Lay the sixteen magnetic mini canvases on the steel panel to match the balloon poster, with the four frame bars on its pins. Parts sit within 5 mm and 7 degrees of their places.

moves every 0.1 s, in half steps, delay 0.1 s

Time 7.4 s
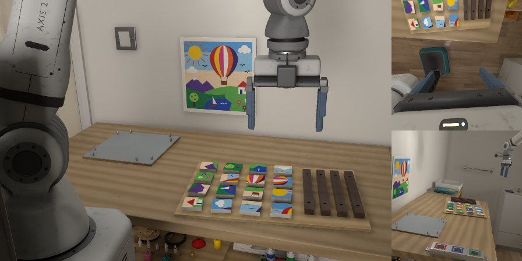C520 R537565435501600501598500480110e458463413

hold
B503500502
B512500506
B523500513
B533501522
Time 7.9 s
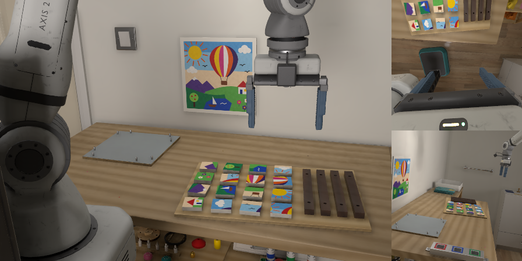C520 R538565441501600501598500480110e459463418

B540501528
B543501532
R500500500 B543501534
R499500501 B539502532
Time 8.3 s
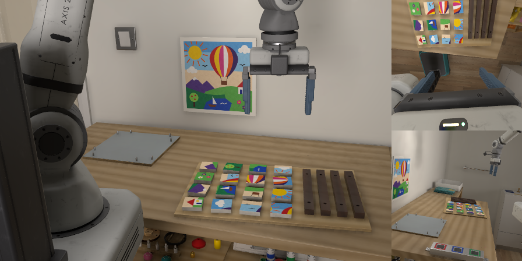C520 R538565465500600501599500486110e461463437

B532502529
B521502521
B510503511
R500498494
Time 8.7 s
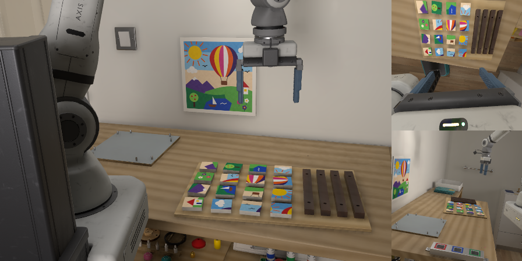C520 R537565481500600501600500491110e461463448

hold
hold
hold
R514508503500500500460 B500500500
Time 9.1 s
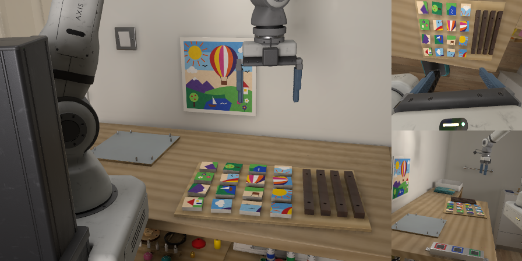C520 R537565480500600501600500491110e461463448

R531516507500502500460
R553528514500504500460
R570536517500504500460
R588546522500506500460
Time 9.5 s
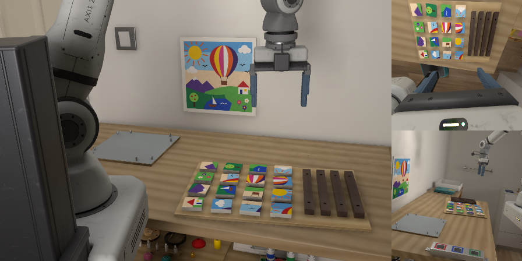C520 R545569482500600501599500489094e468465451

R602554526500506500460
R609558527500506500460
R609558527499506499460
R609558527499508499464
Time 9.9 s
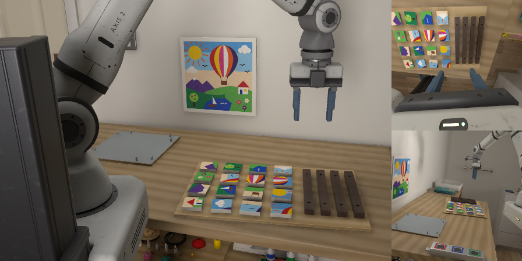C520 R570583489499600500599501484053e494480460

R606558527
R595552524501506499500
R580542519500506497500
R557528515
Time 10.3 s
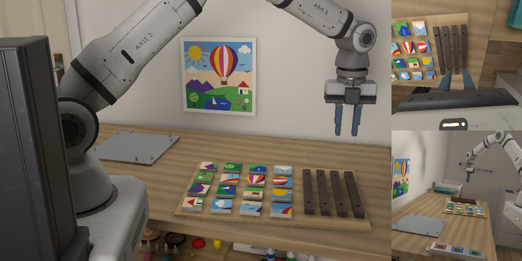C520 R590594494500600500598500480026e511499465

R539518510500502500500
R521508505
hold
hold
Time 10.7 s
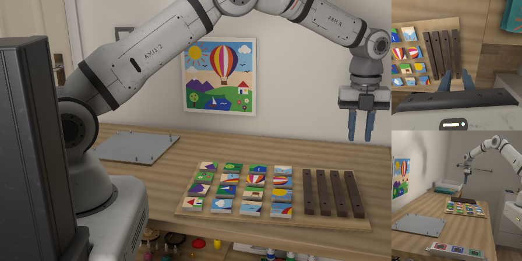C520 R596596496499600500598501479026e515505466

hold
R500502500
R500508500e499506501
R500520500e497520500
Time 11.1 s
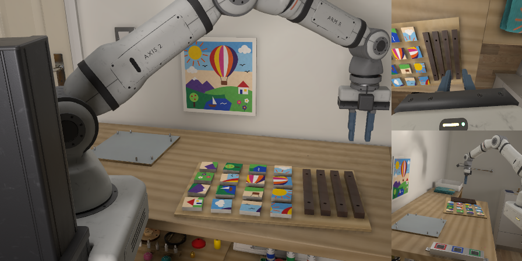C520 R596597496500600500598500479026e515505466

R500534500e497534500
R500546500e500542500
R500550500e501542501
R500544500e500538500
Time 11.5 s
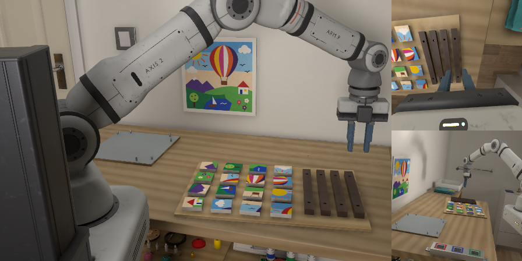C520 R596605496500600500598500479026e515511466

R500536500e497536500
R500534500e497536500
R500536500e497536500
R500536500e497536500
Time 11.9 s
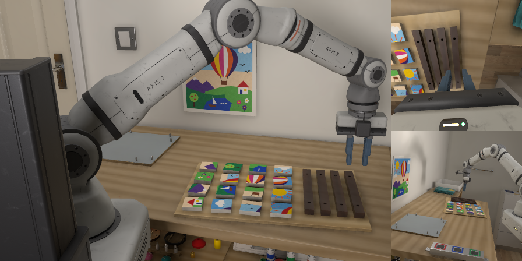C520 R596615496500600500598500479026e515522466

R500538500e499538499
R500536500e497538500
R500538500e497538500
R500532500e497536500
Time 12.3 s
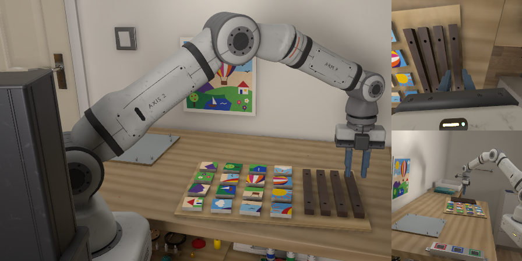C520 R596622496500600500598500479026e515528466

R500520500e496528498
hold
hold
hold
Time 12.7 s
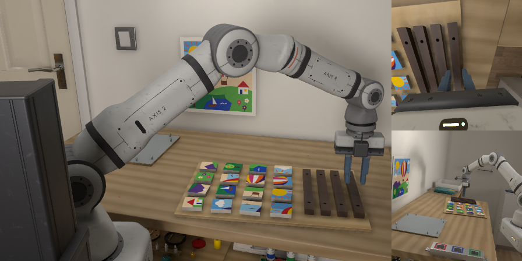C520 R596625496500600500598500479026e514534466

hold
hold
R499520499501502499500
R497538497
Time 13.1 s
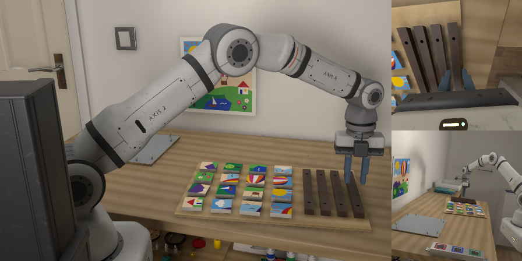C520 R596627496500600500598500479026e515534466

R497536497
R499522499
R500510500
hold
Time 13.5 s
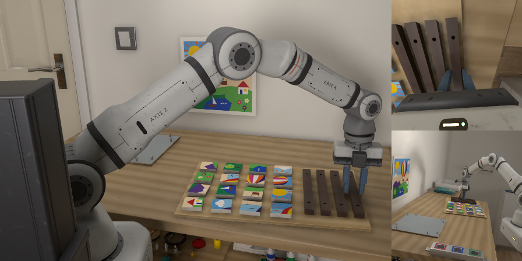C520 R595633495500600501598500478026e516536466

hold
hold
R500500500500500500485
hold
hold
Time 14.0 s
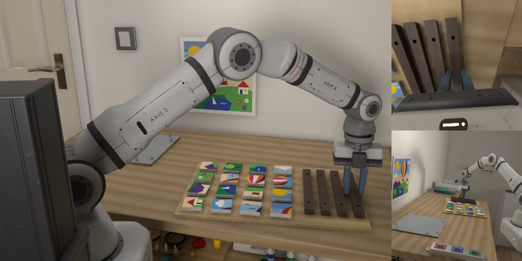C520 R595633495500600501598500478022e516536466

hold
R500492500
R500480500
R500472500
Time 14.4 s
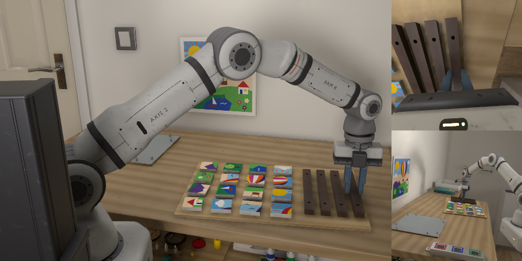C520 R595631495500600501598500478021e515535466

R500472500
R494478505500502500500
R482486513500506500500
R465492527500510500500
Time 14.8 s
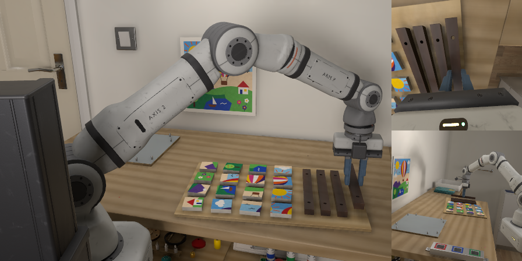C520 R594626497500600501597500476021e513532466

R447494543500516500500
R431492558500522500500
R416492569500526500500
R408494574500528500500
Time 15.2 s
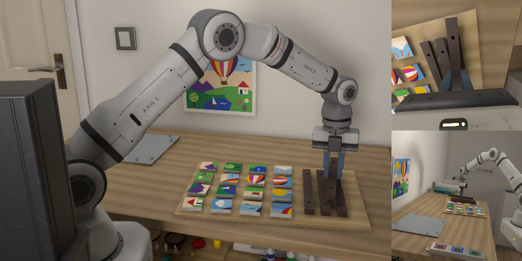C520 R582625506501600501593500464021e508527470

R405494577501530501500
R407494577501530501500
R407496577500530500500
R406496575500530500500
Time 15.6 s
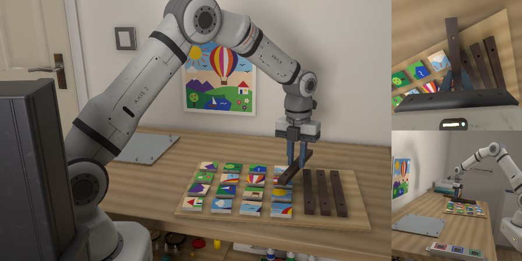C520 R559624525501600501581500441021e493518479

R406496575500530500500
R406496575500528503500
R407498577501528501500
R407498577500530500500
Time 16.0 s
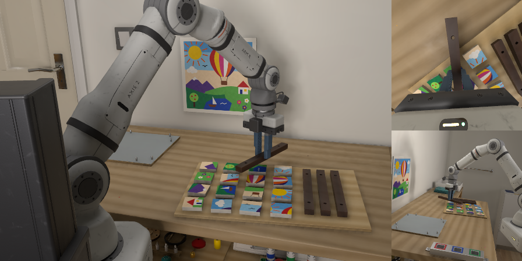C520 R538624542500600500566500425021e483514486

R406498575500530500500
R407500577500530500500
R407500577501530501500
R406500575501530501500
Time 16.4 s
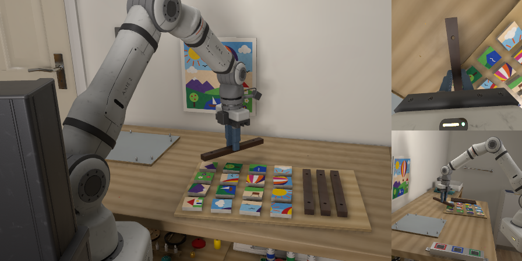C520 R520623556501600500550500413021e476514492

R406500575500530500500
R407500577500530500500
R407502577500530500500
R409504575501530501500
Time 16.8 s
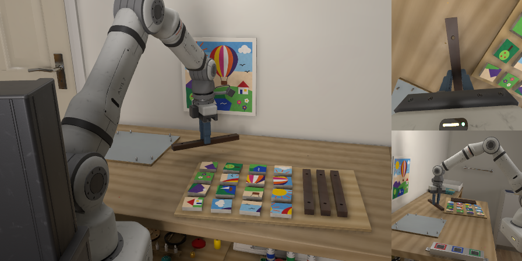C520 R499624573500600500529499404021e467516500

R407502577503530500500
R406502575501530499500
R406504575500528500500
R407506577500528500500
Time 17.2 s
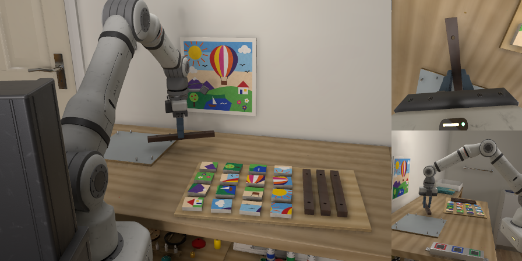C520 R476624591500600500505500400021e455523512

R407504577501530501500
R407504577501530501500
R407506577501530499500
R413508571501528499500
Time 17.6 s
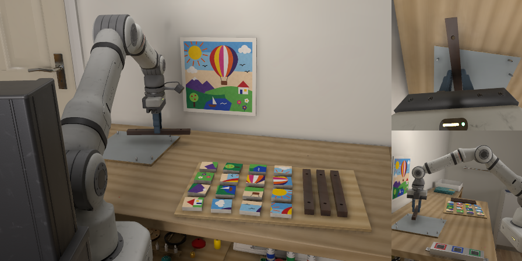C520 R458625606500600499485499401021e448531519

R424506562501524501500
R443506547501520501500
R460506534500514500500
R475502520
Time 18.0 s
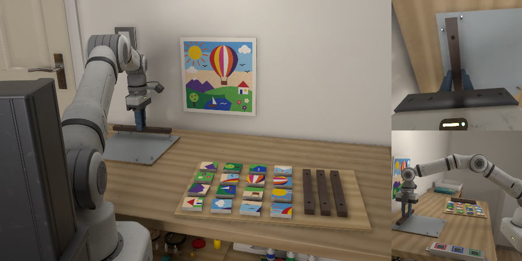C520 R442627618500600499467499406021e439546529

R491500508503502500500
hold
hold
hold
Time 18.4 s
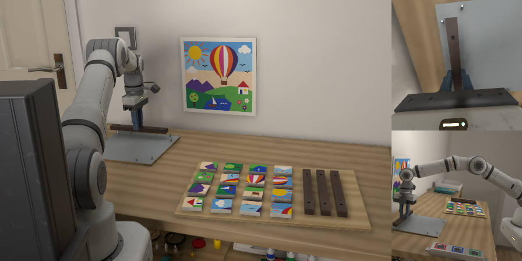C520 R441627620500600500466500406021e438547529

R520498501
R538498503
R546500506499502501500
R541500506
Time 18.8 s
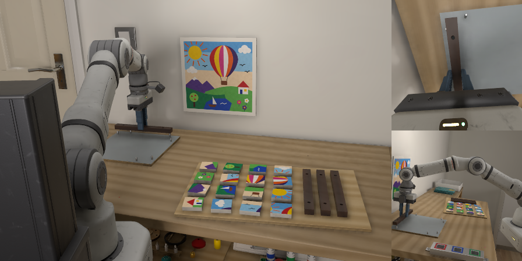C520 R447627620499600500466500406021e442549530

R525498504
R508498500
hold
R499500499
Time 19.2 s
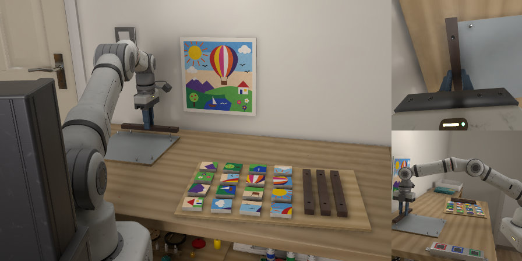C520 R451627621499600500466500406021e443550530

hold
R500500500
R500502503501500501500
R501506504
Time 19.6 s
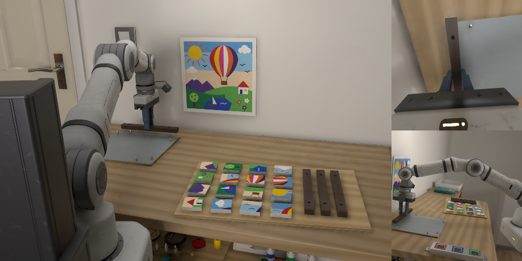C520 R451627621499600500466500406021e443550530

R503508503
R501510501
R500508500
R500508500
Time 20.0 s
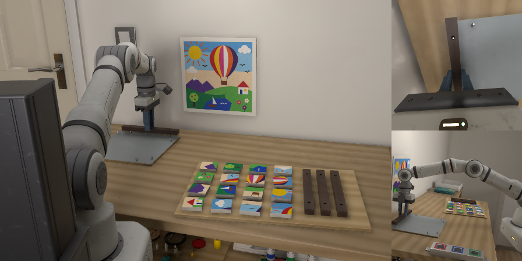C520 R451629622499600500466500406021e444551531

R500508500
R500510500
R500510500
R500510500
